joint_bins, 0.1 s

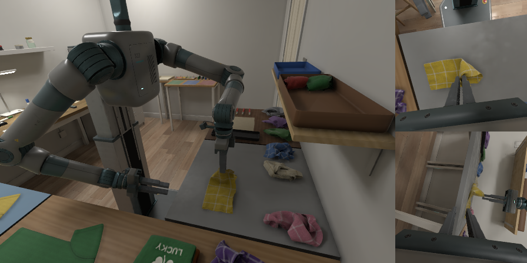R joints -53 24 -16 115 -139 -21 -125, 250 -216 774, 93 25 -26, 25 7 96, 30. L joints 72 1 -99 91 -108 81 -86, 489 -123 853, 0 0 -100, 0 100 0, 8. Torso joints 792. Camera 591 -769 1377, -27 85 -46, 96 28 -5

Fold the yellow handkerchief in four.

128 128 128 128 128 128 128 59 128 123 128 122 129 128 127 11 128
